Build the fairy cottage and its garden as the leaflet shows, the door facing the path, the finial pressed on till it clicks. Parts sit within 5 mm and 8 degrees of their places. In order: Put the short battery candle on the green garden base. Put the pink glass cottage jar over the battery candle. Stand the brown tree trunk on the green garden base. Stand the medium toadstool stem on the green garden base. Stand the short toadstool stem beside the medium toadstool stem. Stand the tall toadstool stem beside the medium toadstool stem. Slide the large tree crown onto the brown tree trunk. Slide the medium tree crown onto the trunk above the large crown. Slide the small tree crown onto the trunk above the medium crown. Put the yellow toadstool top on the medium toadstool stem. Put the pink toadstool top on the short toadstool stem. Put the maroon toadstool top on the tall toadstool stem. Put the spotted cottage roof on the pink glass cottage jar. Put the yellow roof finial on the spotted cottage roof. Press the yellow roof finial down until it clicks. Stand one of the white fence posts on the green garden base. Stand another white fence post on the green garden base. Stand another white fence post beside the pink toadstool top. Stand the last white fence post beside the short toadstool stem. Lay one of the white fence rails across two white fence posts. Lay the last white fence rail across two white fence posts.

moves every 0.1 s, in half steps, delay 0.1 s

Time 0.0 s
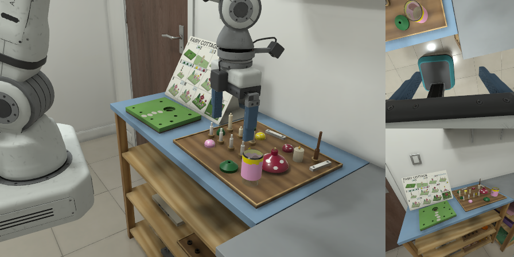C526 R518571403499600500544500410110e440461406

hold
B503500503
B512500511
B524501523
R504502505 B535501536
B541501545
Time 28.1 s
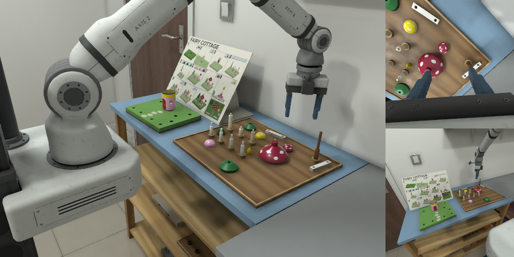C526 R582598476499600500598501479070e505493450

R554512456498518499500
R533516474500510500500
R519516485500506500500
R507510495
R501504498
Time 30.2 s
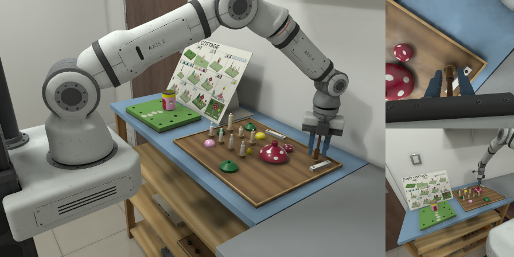C526 R593625468500600500595500467028e519514447

R500498500500500500472
hold
hold
hold
hold
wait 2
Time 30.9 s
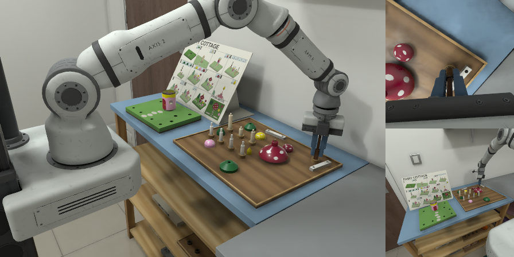C526 R593625468500600500595500467012e519514447

hold
R498482499
R496464503
R485446512
R468442528
R447444547
R430452563500498500500
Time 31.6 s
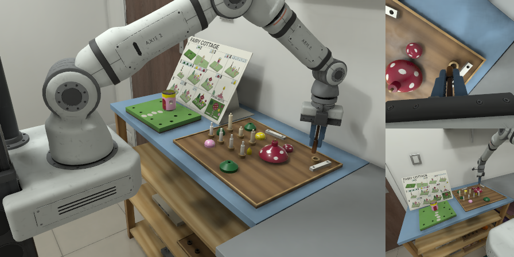C526 R590616471500600500595500467012e515507448

R418464573
R413472577
R412478576
R412482576
R411484578
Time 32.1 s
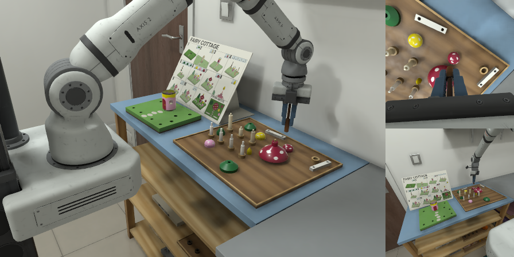C526 R569607490501600500595499468012e500492458

R412484579501498503500
R412484579
R411484578
R411484578500498500500
R412484579
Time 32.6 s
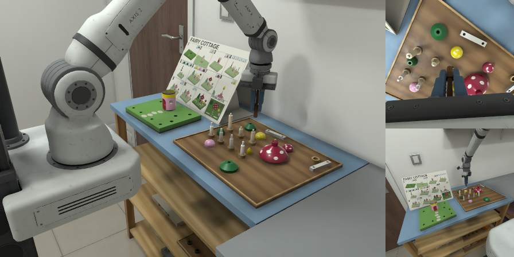C526 R546603509500600500595500469012e487485467

R412484576
R413484577
R411484578
R411486578502498501500
R411484578
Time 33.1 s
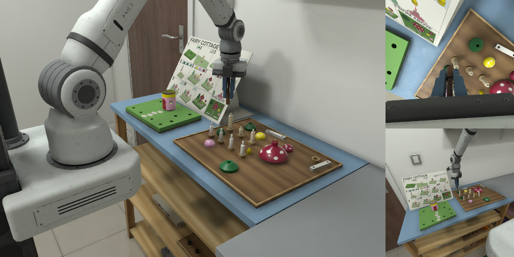C526 R527600527500600499595499470012e478483473

R413482577
R412482579
R411484578499498502500
R411486578
R411486578
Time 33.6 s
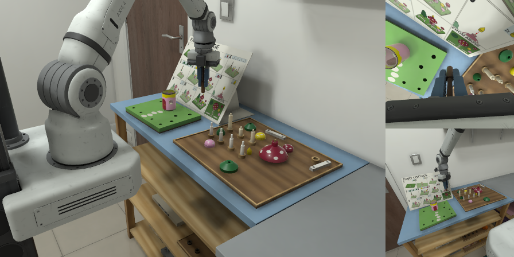C526 R505596546500600500596500471012e466483481

R412486579502498501500
R413486577
R414490575
R418498573
R422514568
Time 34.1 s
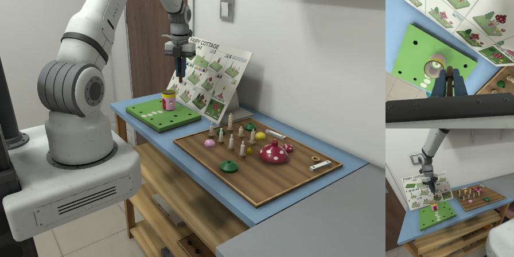C526 R483592566500600500596500472012e456487490

R431528561502498501500
R440544550
R452556541
R464570531
R475576523
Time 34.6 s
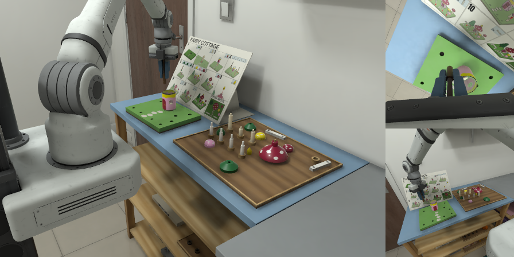C526 R467600580500600500596500473012e449496501

R486572515
R492560507
R496542503
R498528499
R500514500
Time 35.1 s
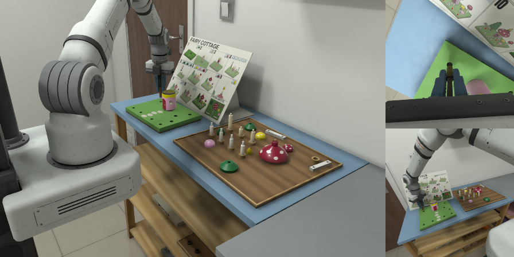C526 R463617584500600500596500473012e448506507

hold
hold
hold
hold
R500508500
R498516499
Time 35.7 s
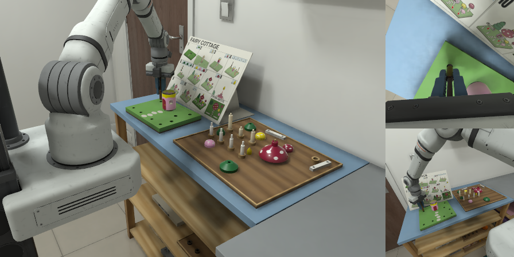C526 R463618584500600500596500473012e448507508

R498522499
R500520500
R500520500
R500520500
hold
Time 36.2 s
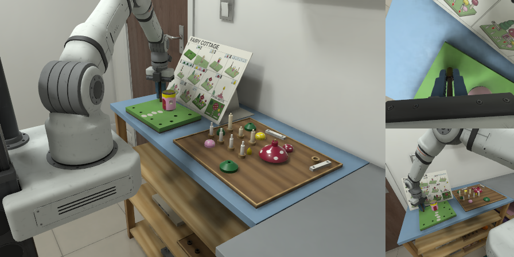C526 R463624584500600500596500473012e448510509

hold
hold
hold
R500500500500500500516
hold
hold
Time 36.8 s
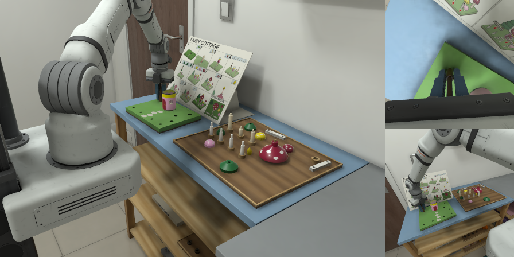C526 R463624584500600500596500473019e448511510

hold
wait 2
R500482500
R500460500
R500428500
R499410497
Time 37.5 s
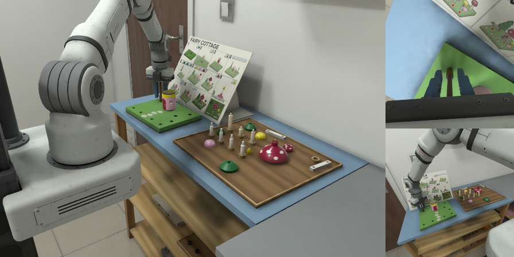C526 R463621584500600500596500473028e448509509

R503408495
R511422488500502500500
R532442469500506500500
R552458448497512501500
R569476427497516501500
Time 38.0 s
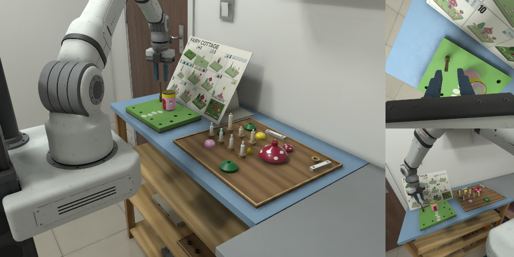C526 R465602581500600501596500471028e448497501

R578490418500516500500
R582500414500518500500
R585506413500518500500
R584510415498518499500
R584512415498518499500
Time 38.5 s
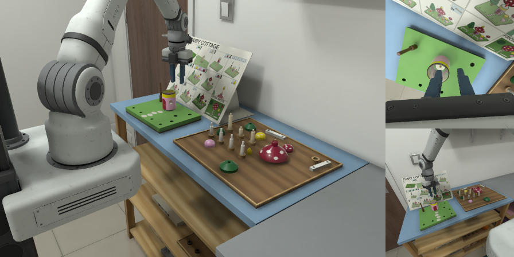C526 R484599561499600501591501458028e457487490

R582512414498518499500
R582512414500518500500
R582512414500518500500
R582510414498518499500
R584510415498518499500
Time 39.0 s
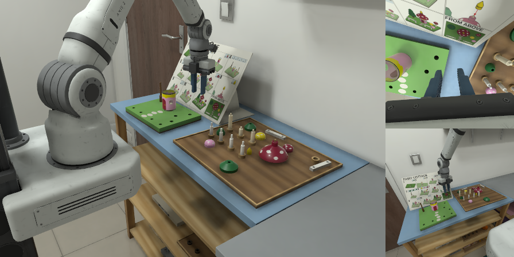C526 R505602540499600500583501444028e468483480

R582512414498518499500
R584512415500518500500
R582512414501518498500
R582512414501518498500
R582516414498518499500
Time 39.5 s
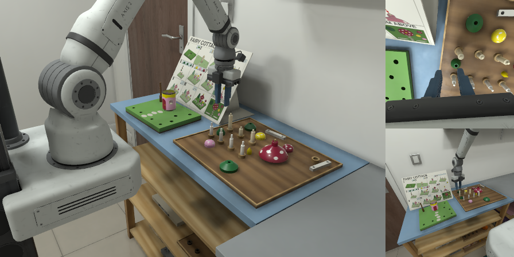C526 R526605519499600501573501432028e479482470

R580518418498518499500
R576520422498516499500
R561520437500512500500
R544522453500510500500
R525522473
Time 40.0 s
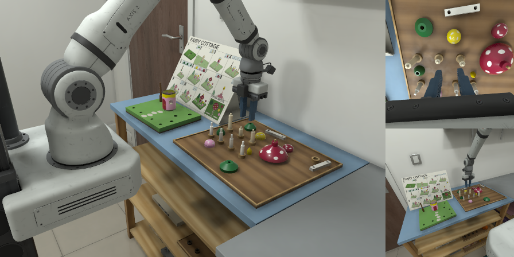C526 R544610499499600500563501422028e490485462

R514518485498504499500
R505510494
R503504499
hold
hold
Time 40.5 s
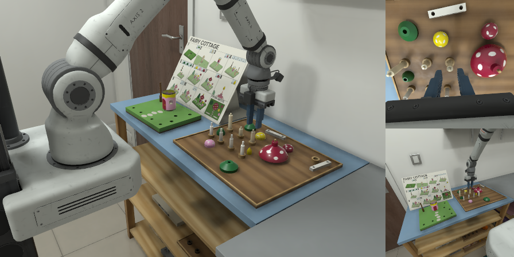C526 R548613495499600500560500420028e494488461

R500512500
R500524500
R498538499
R500544500
R500540500
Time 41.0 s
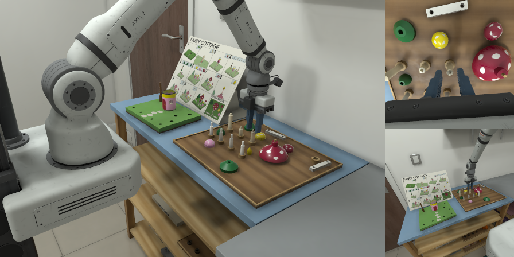C526 R548619495499600500560500420028e496490462

R500532500
R500520500
R498516499
hold
hold
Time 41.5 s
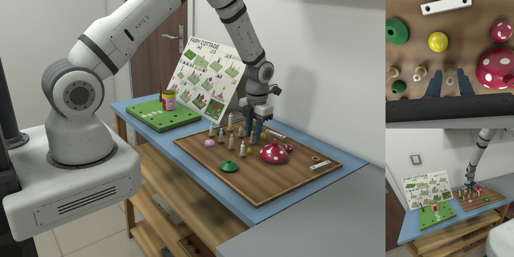C526 R548626495499600500560500420028e499494464

hold
hold
hold
R500500500500500500472
hold
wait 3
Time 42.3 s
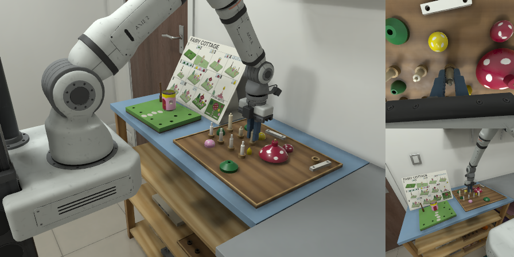C526 R548626495499600500560500420013e499495464

hold
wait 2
R500482500
R497464501
R490444506501498498500
R479440514501496498500
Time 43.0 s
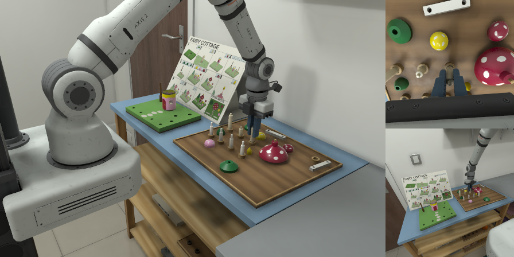C526 R548621495500600500560500420013e497493463

R463444528500492500500
R444456539499490502500
R428470553499486502500
R417480561500484500500
R410492566500482500500
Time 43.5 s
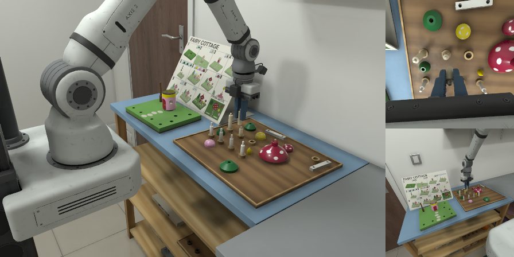C526 R536610504500600500567500426013e487484464

R407502567502482501500
R406508569502482501500
R406510569499482502500
R406510569499482502500
R407510567502482501500
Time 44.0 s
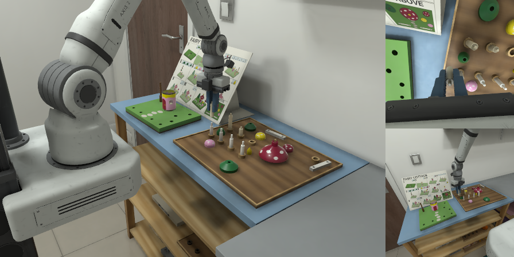C526 R512611521500600499578499437013e475481473

R407512567502482501500
R407512567502482501500
R410516566500482500500
R419518562500484500500
R435520548499488502500
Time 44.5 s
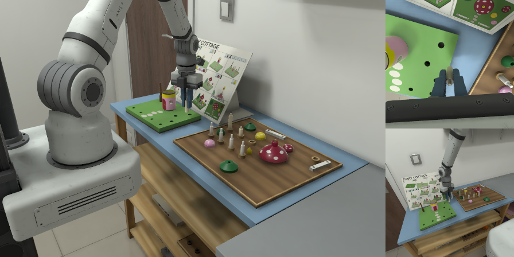C526 R490614538500600500587499450013e464484484

R453522534501490503500
R471520521502494501500
R483518511
hold
hold
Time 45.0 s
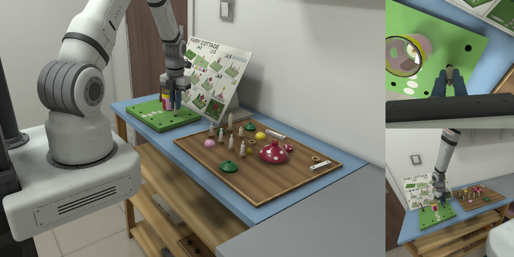C526 R481619545500600500589500455013e459488490

hold
hold
R500508500
R500518500
R500522500
R500520500
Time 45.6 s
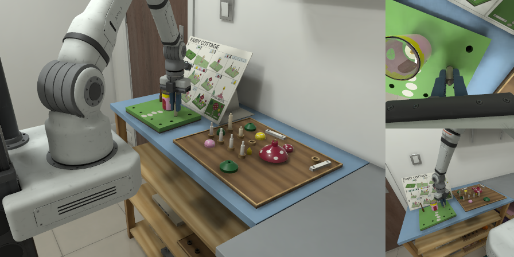C526 R481622545500600500589500455013e459489491

R500518500
R500518500
R500512500
hold
hold
